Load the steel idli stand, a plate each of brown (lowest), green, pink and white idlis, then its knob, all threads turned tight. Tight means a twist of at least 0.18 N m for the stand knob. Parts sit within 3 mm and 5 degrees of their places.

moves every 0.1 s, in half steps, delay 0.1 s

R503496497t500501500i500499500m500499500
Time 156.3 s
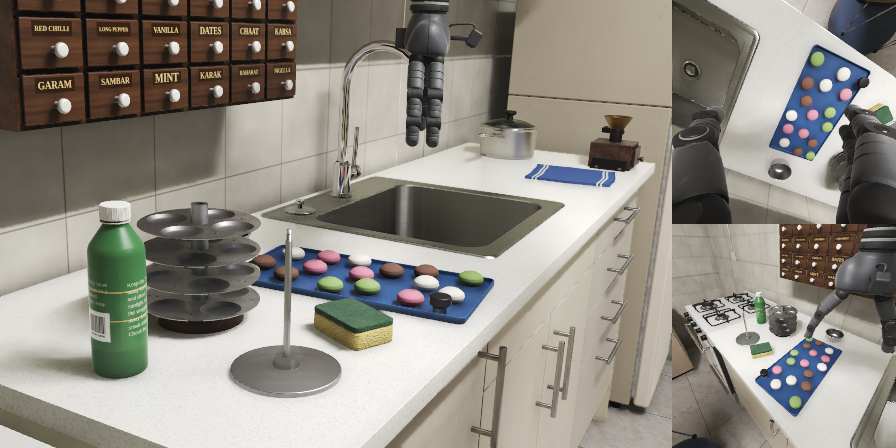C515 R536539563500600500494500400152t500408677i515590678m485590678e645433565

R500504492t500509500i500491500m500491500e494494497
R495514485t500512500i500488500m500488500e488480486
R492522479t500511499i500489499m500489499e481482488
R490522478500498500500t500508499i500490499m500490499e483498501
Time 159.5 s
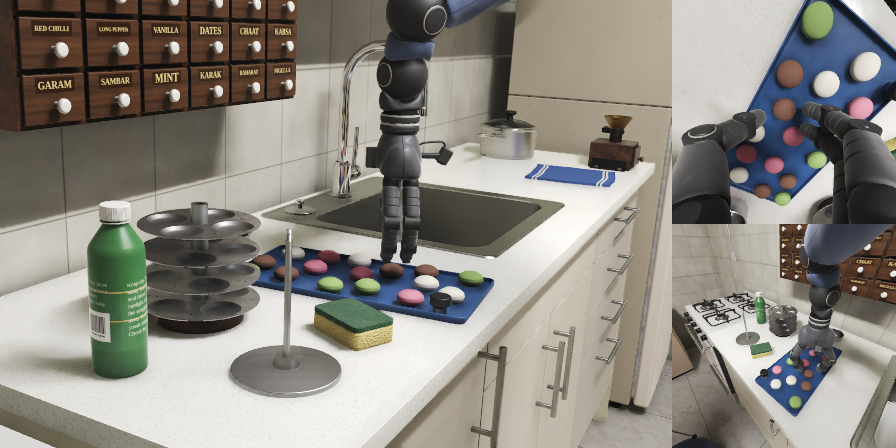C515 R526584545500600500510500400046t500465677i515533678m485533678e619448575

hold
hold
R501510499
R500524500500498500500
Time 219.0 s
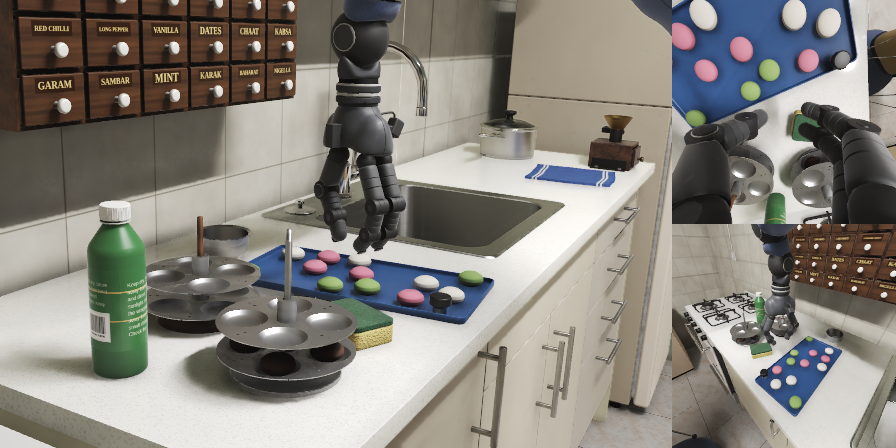C515 R511572511501600498567498426042t500467677i515532678m485531678e594451572

R524554554504488501500e529558534
R514544535e514544523
R509524514503498500500e508522512
R504506501
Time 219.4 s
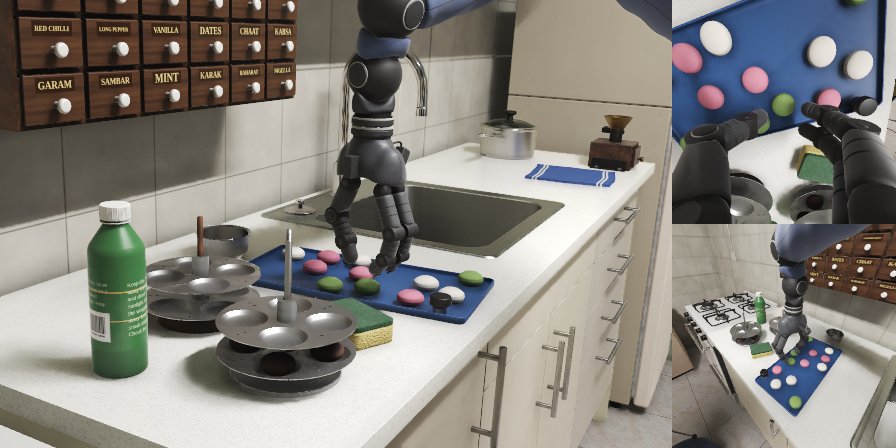C515 R515583524500600499574500432042t500467677i515532678m485531678e601461579

hold
hold
R501508499t500498500i500502500m500502501
R501522499
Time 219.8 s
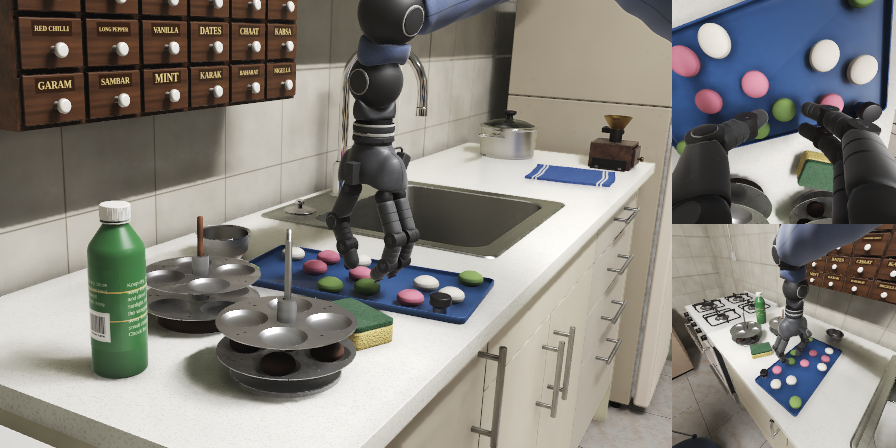C515 R516584524500600500574500433042t500467677i515532678m485531678e601461579

R501526499
R501522499m500501500
R501516499499502501500
R503512497
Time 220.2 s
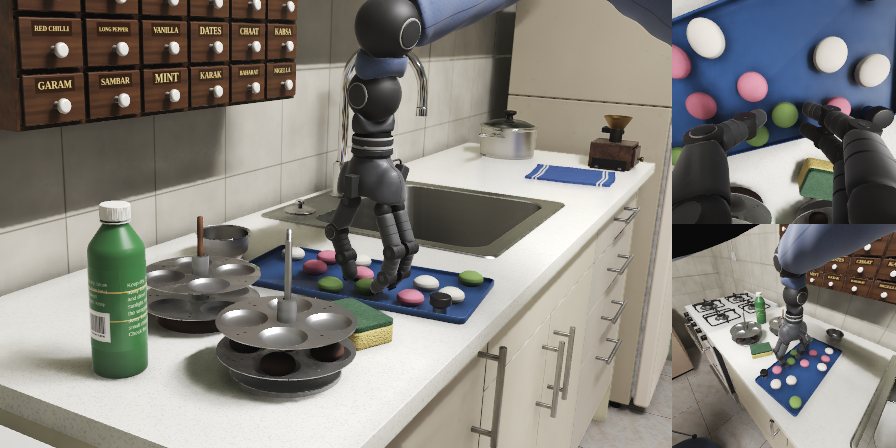C515 R516590524500600500574500433045t500465677i515533678m485533678e599462579

R503506497
hold
hold
Rt500508500i500491500m500491500
Rt500512500i500488500m500488500
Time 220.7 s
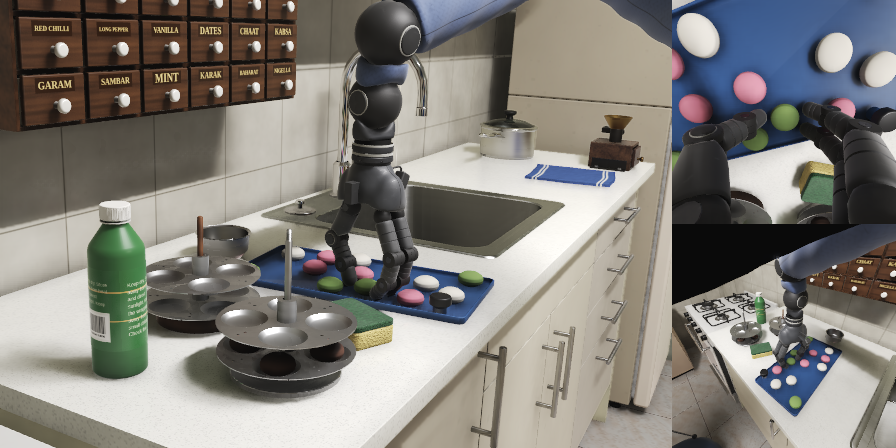C515 R516592524500600499573500432046t500465677i515533678m485533678e599463580

Rt500512500i500488500m500488500
Rt500501499i500499499m500499499
Rt500504498i500498498m500498498
Rt500507497i500496498m500496498
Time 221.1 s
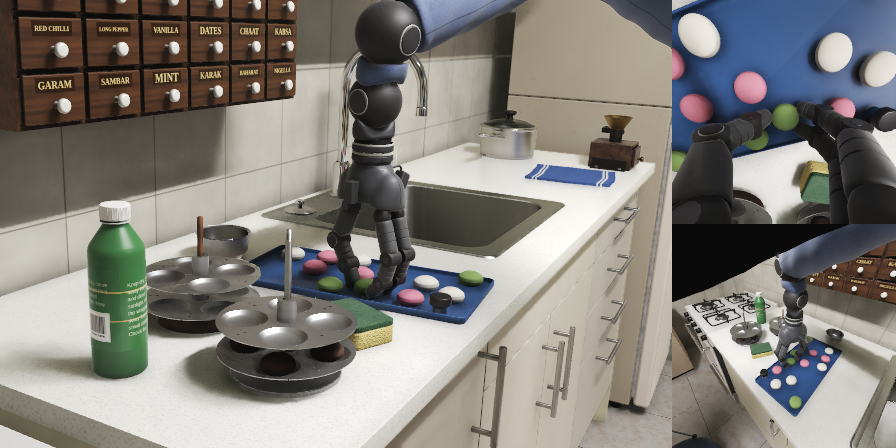C515 R516591524500600500573500432031t500472677i515526679m485526679e599463580

R503488497
R501468496t500508498i500494499m500494499
R498450479t500507498
R493440451
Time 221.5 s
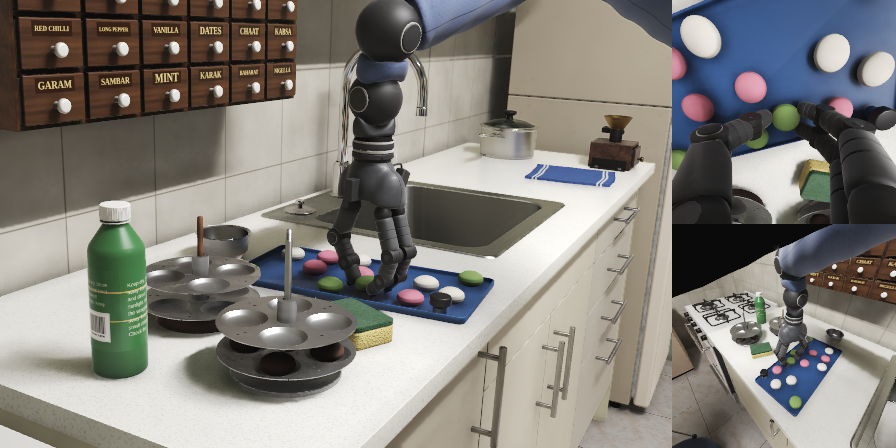C515 R516589524500600499573500432030t500473676i515526678m485526678e600463579

R489440425m500494498
R484442413e454446461
R486448409e451450459
R484454407e450452454
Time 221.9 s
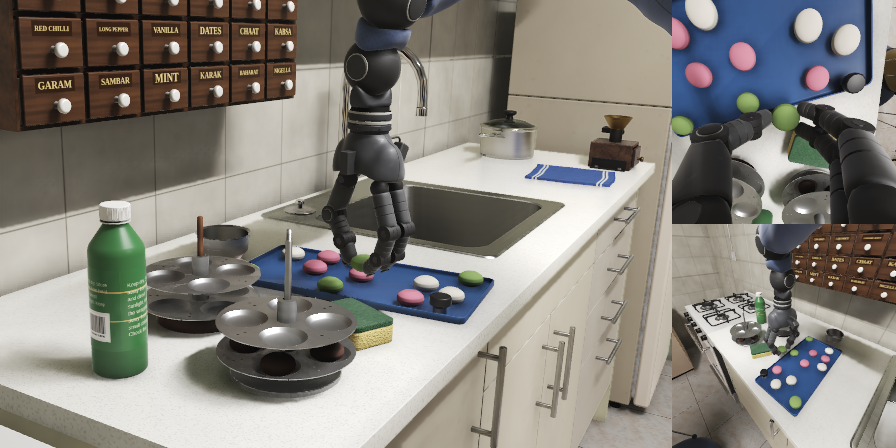C515 R513578511500600500573500432030t500473676i515526678m485525678e593451572

R484460405e447454452
R485466400500502500500e441458449
R484474399
R482484398
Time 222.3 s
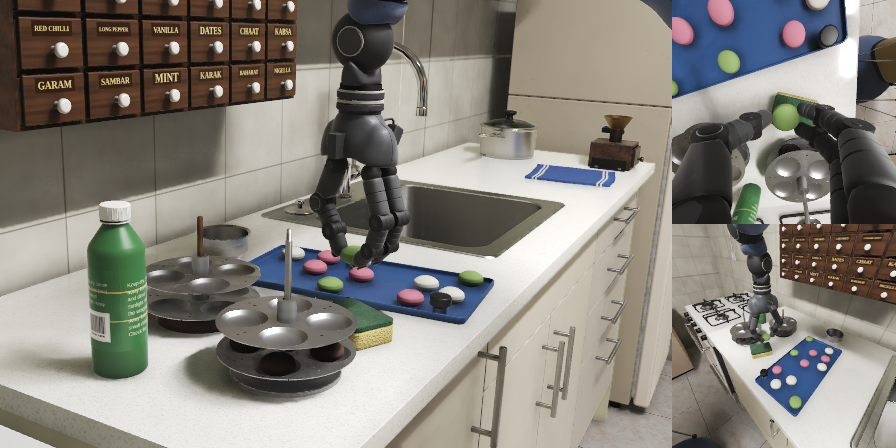C515 R510570492500600501573501432030t500473676i515526678m485525678e581439561

R484492396497500500500
R484500396e429488447
R484508402e423520466
R486514412e422538476
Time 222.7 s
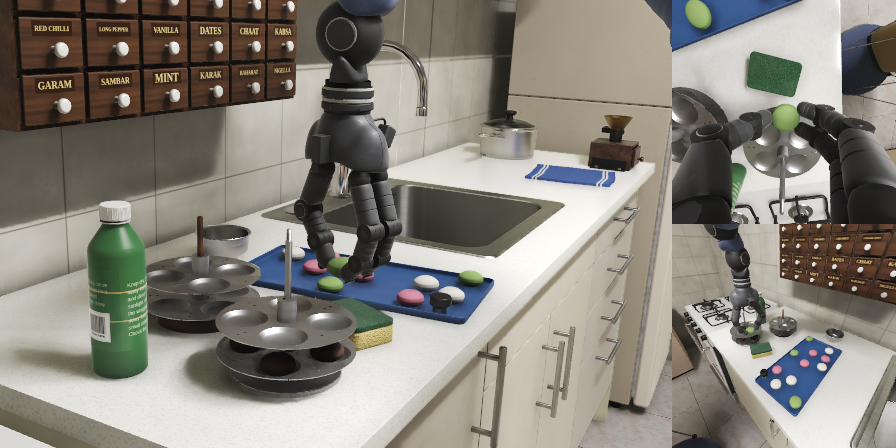C515 R506568470500600501573501432030t500473676i515526678m485525678e565432546

R490522434e434552492
R495526463e455550505
R499528486e474540511
R501522496e486524509
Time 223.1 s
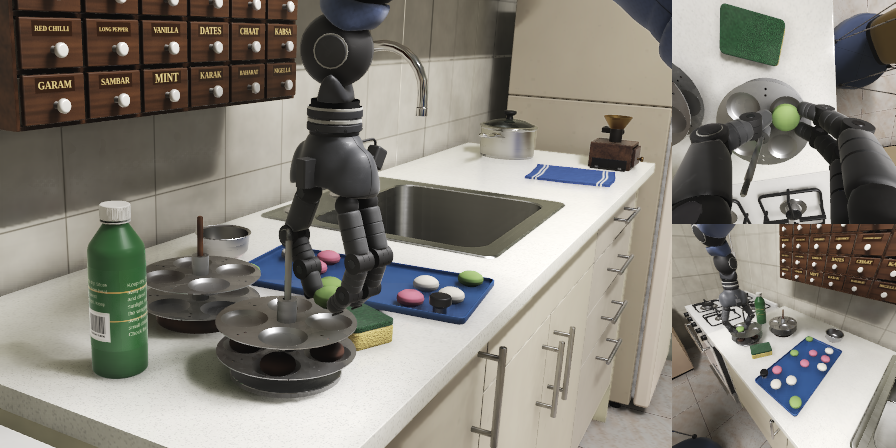C515 R503573457500600501573500431030t500473676i515526678m485525678e551439542

R503514497
hold
hold
hold
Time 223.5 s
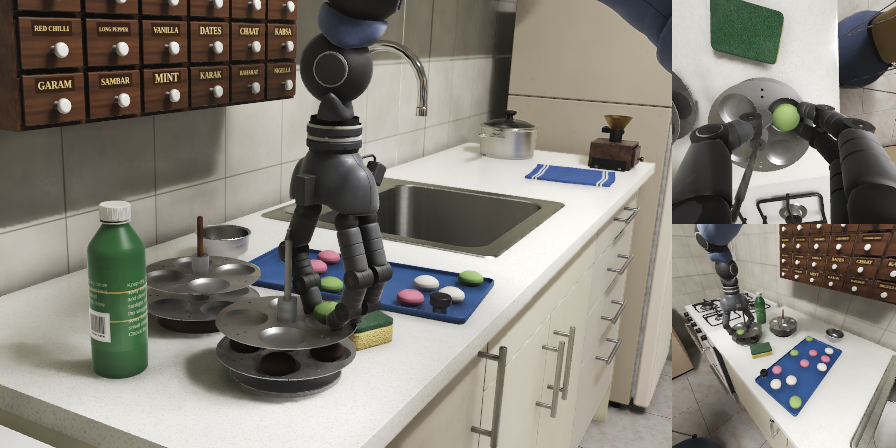C515 R503577456500600500573500431030t500473676i515526678m485525678e549442542

hold
Rt500504499i500497499m500497499
Rt500499500i500499500m500499500
Rt500498500i500502500m500501500
Rt500498500i500503500m500503500
Rt500497500i500504500m500504500
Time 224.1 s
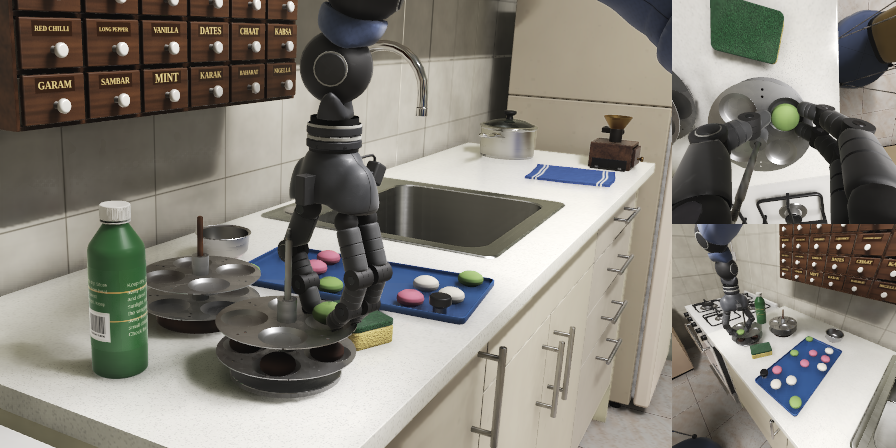C515 R503577456500600500573500432033t500471676i515527678m485526678e549442543

Rt500497500i500504500m500504500
Ri500504500m500503500
Ri500502500
Rt500499500
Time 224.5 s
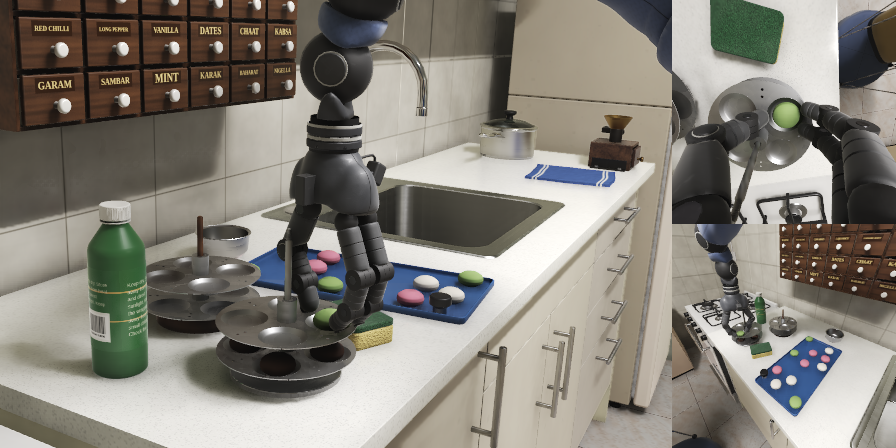C515 R503577456500600500573500432041t500468676i515532678m485531678e549442543

Rm500501500
R501486499
R501466499m500501500
R501452520500498500500
R500454557500490500500e559500548
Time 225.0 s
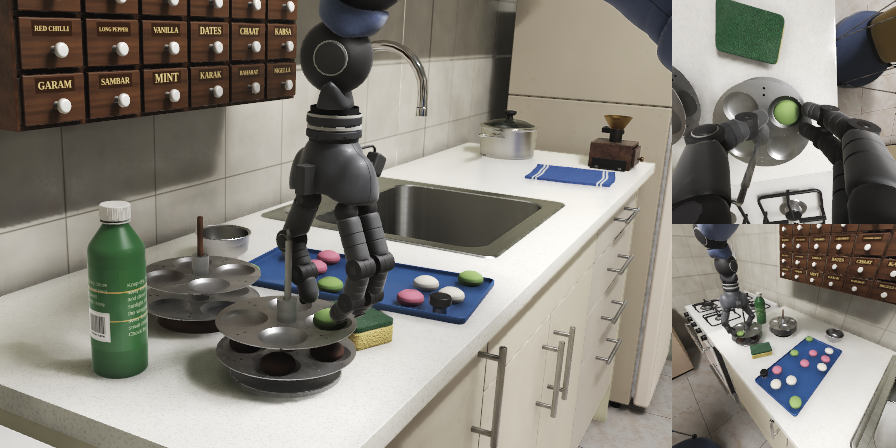C515 R503573457500600500573500432042t500468676i515532678m485532678e551440543

R499466588500482500500e574516567
R498478603500474500500t500499500e576526571
R498488606500470500500e573530566
R500496608503468500500e567532560
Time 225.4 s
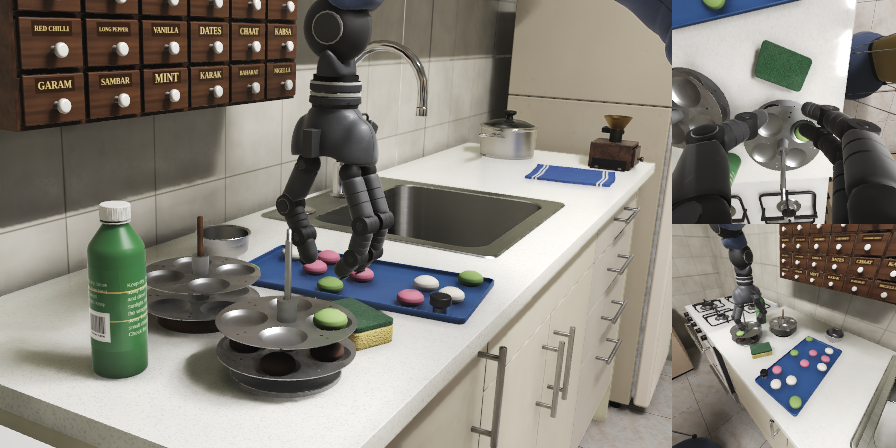C515 R502566476500600499582499443042t500467676i515532678m485532678e565442554

R500508605503468500500e561538555
R500518605503468500500e555544553
R498528603503466500500e549542547
R499536602504466501500e545520530
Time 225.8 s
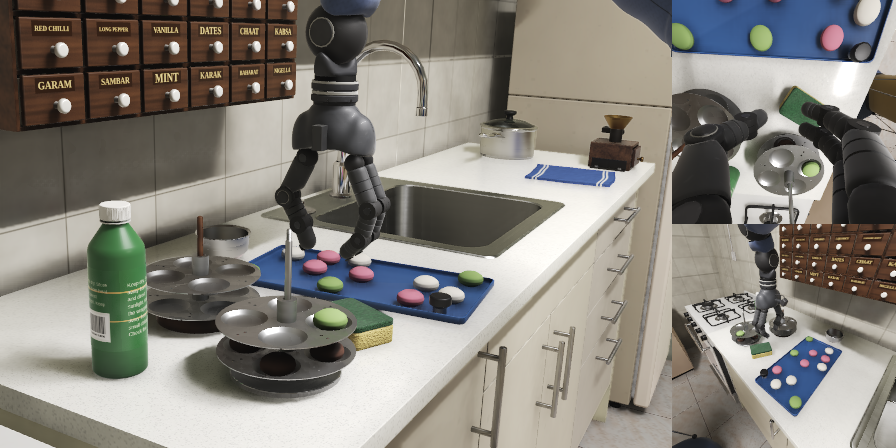C515 R502569498500600498593499463043t500467676i515532678m485532678e579450566

R499544596504470501500e539518525
R500546592501472501500e535530527
R500548578501478501500e525540528
R501544555e514534521
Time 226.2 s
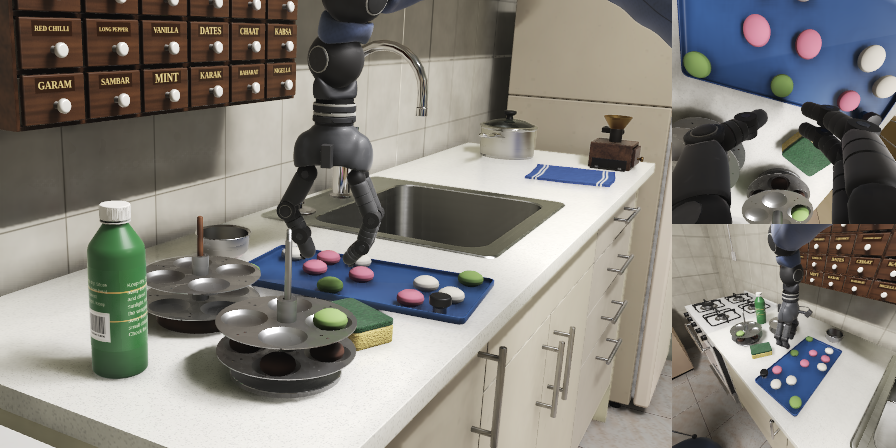C515 R502579518500600499599500484043t500467676i515532678m485532678e588455573

R501532528503496500500e502526513
R500512508e497514506
Re499508504
R503496497
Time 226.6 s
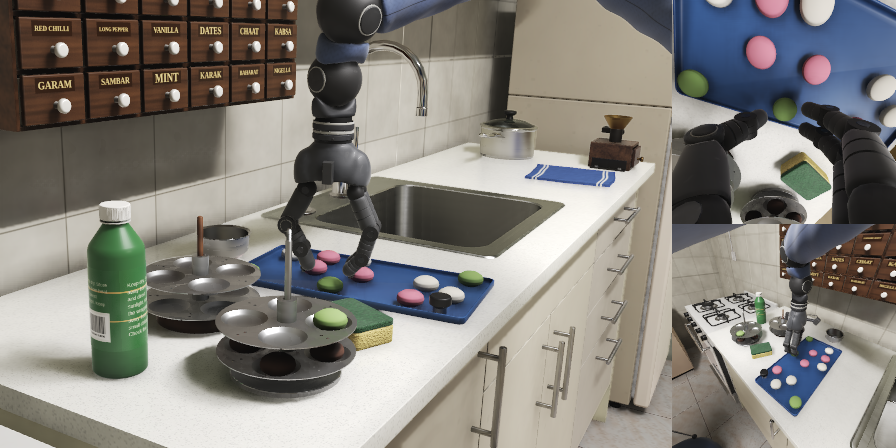C515 R502584524500600499599500488043t500467676i515532678m485532678e590460575

hold
R501506499t500499500i500501500m500502500
R501518499501500501500
R501524499t500499500m500501500
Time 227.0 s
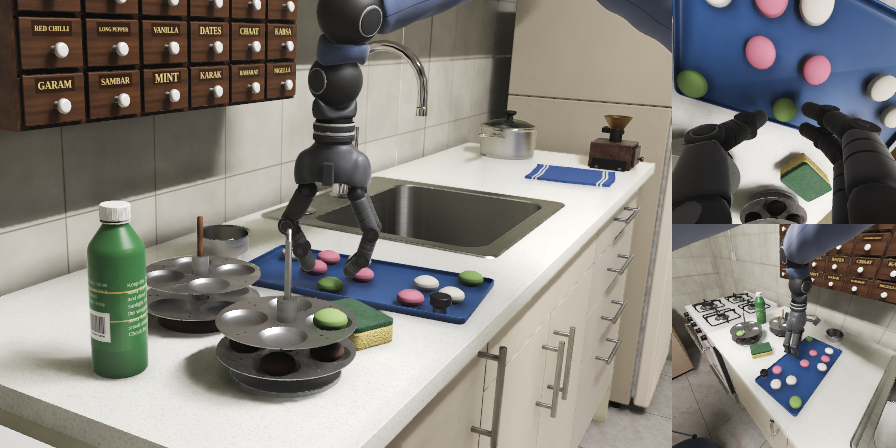C515 R502585524500600500599500488044t500466676i515532678m485533678e589460576

R501524499
R501520499
R504516498
R503508497
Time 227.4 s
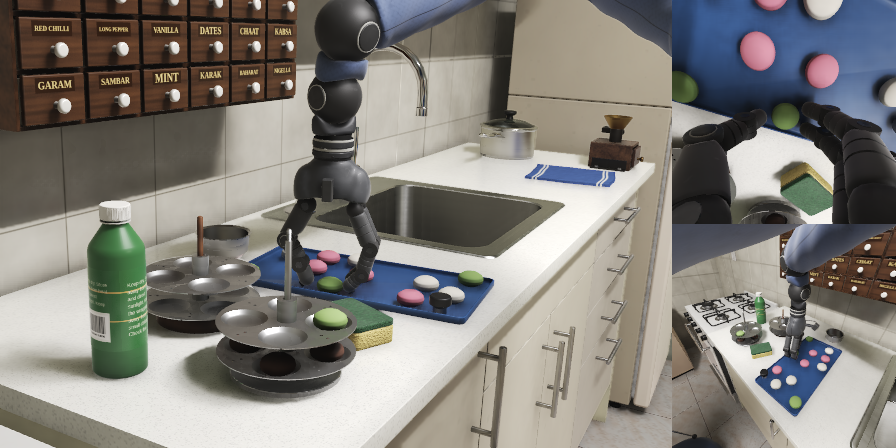C515 R502591524500600500599500488045t500466677i515533678m485533678e587462576

hold
Ri500501500
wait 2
Rt500508500i500491500m500492500
Rt500512500i500488500m500488500
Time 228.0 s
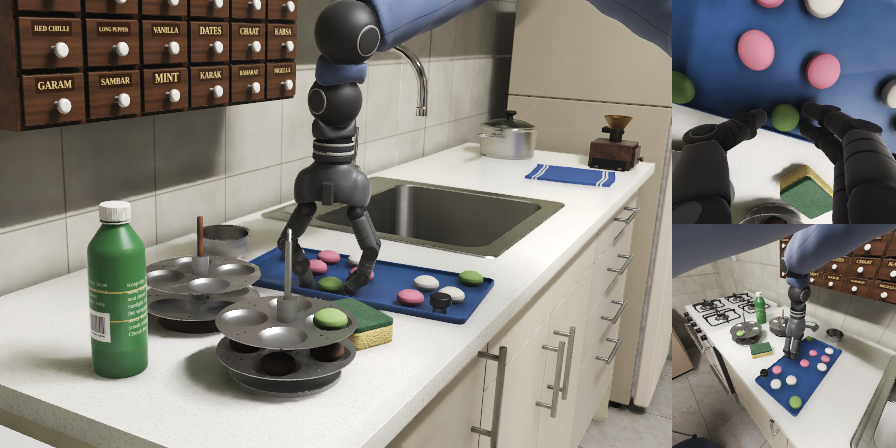C515 R502592524500600500599500488045t500466676i515533678m485533678e587462576

Rt500512500i500488500m500488500
Rt500501499i500499499m500500499
Rt500503498i500498498m500499498
Rt500507497i500496498m500496498
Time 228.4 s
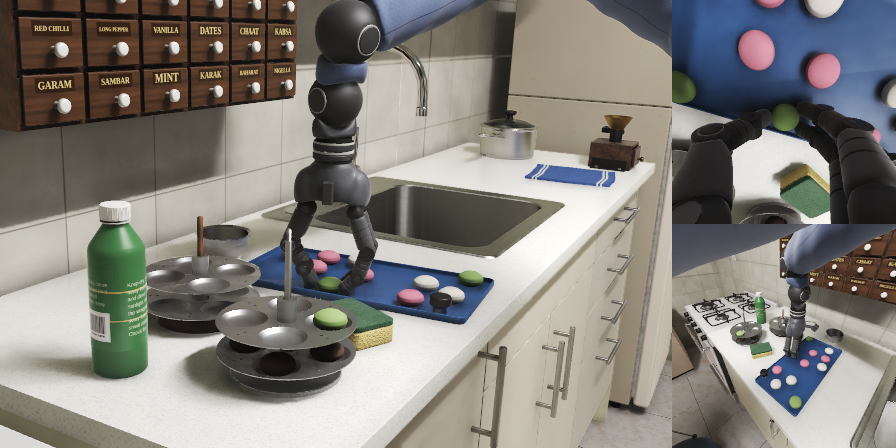C515 R502592524500600500599500488032t500472677i515526678m485527678e587462576

R503486497t500507498
R503464497t500507498i500494499m500495499
R499444477
R493434445t500507498m500494499
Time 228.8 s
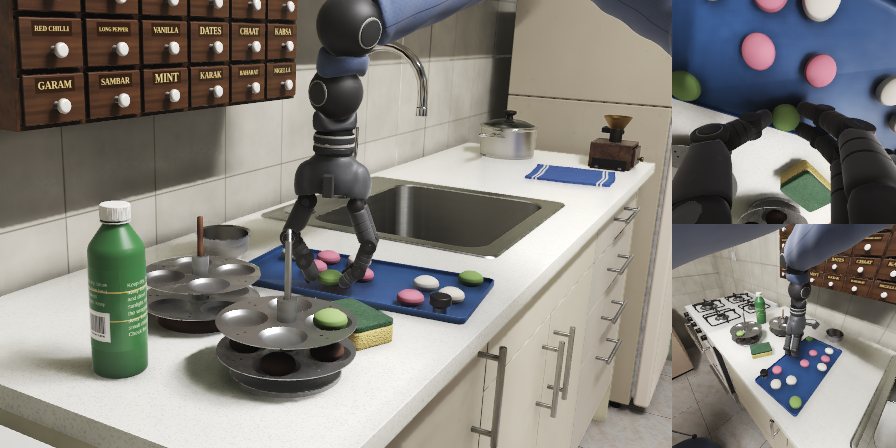C515 R502588524500600500599500488031t500473676i515526678m485526678e588461576

R485438416
R481452399e444456455
R482466392499498499500e438464452
R482472389e437464448
